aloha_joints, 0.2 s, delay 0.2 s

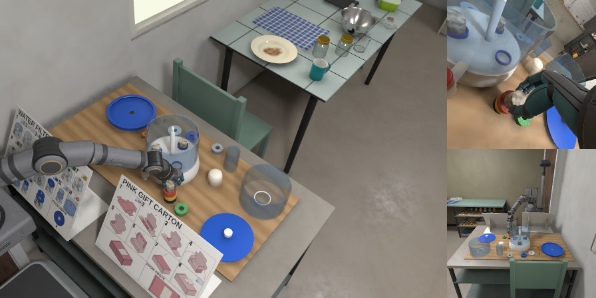R joints 31 66 -1 53 15 35 -21, 600 -288 98, -13 10 -99, 93 -33 -15, 28, tips 12 18 105, 20 58 105, 5 58 105. Torso joints 579. Base. Camera -43 -874 1317, 57 34 -75, 62 -78 11
[0.543, 1.145, -0.016, 0.925, 0.264, 0.608, -0.367, 0.34, 0.012, 0.018, 0.105, 0.020, 0.058, 0.105, 0.005, 0.058, 0.105, 0.579, 0.000, 0.000, 0.000]

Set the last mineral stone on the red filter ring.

[0.540, 1.106, -0.021, 0.946, 0.262, 0.625, -0.359, 0.41, 0.012, 0.015, 0.105, 0.020, 0.062, 0.105, 0.005, 0.062, 0.105, 0.579, 0.000, 0.000, 0.000]
